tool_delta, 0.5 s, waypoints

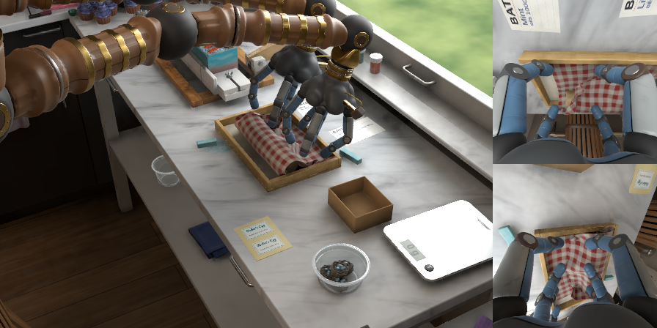R 112 904 1257, -35 92 -16, -90 -28 33, 64, tips 0 -42 178, 40 0 178, 0 41 179, -40 0 179. L 49 904 1398, -34 93 -16, 90 27 -34, 109, tips 0 63 179, 67 0 179, 0 -65 180, -67 0 179. Base. Camera 965, -2 61 80, 100 4 0

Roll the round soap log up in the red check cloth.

R499491493503497500504t500498500i504500500m500503500r497500500 L508500494497503500512t500507499i503500499m500495500r496500499 B500500500
